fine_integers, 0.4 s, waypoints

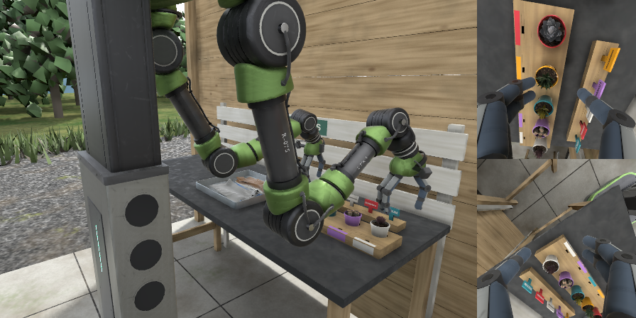R 525 -298 987, 0 1 -100, -88 48 0, 79, tips 0 -49 145, 12 48 146, -12 47 147. L 636 102 950, 0 0 -100, 100 5 0, 64, tips 0 41 146, 12 -40 147, -12 -40 147. Base. Camera -288 -658 1320, 58 78 -25, 80 -60 -1
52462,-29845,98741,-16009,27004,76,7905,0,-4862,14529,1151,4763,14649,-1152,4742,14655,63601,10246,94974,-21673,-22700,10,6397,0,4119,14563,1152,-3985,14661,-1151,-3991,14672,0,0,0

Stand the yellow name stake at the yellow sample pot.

52454,-29829,98748,-16009,27004,79,7936,0,-4834,14527,1151,4761,14633,-1151,4778,14654,68783,12463,95377,-21811,-22649,-24,3264,0,2556,14561,1151,-2572,14614,-1151,-2579,14626,-2,22,0
